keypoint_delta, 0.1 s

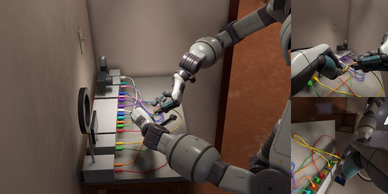R 16 917 1241, -85 52 -5, 15 16 -98, 10, tips 21 36 153, 23 80 155, 9 54 93. L -31 940 1181, 15 70 70, 75 38 -54, 0, tips 21 -47 153, 27 -63 155, 9 -54 89. Base. Camera 1084, -2 57 82, 100 4 0

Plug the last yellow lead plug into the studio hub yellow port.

R500500500499500505501501496t500501500i500500500m500500500 L516477509487521476481518483t500504500i499489501m500500503
